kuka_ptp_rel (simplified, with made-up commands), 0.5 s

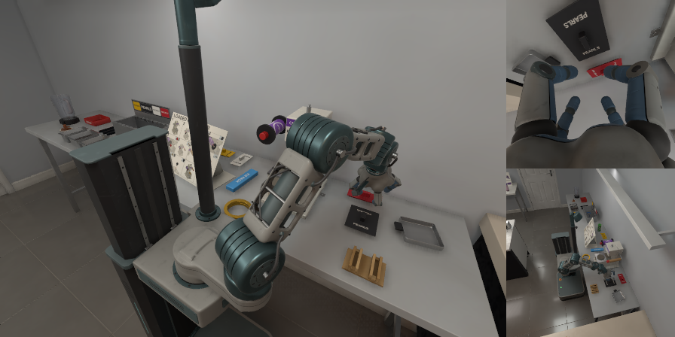R joints 5 -70 28 87 -10 31 -39, 420 523 160, 10 55 -83, -40 79 47, 67, tips 0 -43 158, 43 0 157, 0 43 157, -43 0 157. Torso joints 592. Base. Camera 389 -278 647, -44 73 -52, 85 52 2

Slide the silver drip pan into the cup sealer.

PTP_REL {A1 0.01, A2 -0.30, A3 -0.25, A4 0.23, A5 0.28, A6 -0.03, A7 0.04}
SET_base({forward 78.2, left 0.2, turn_left 0.31})
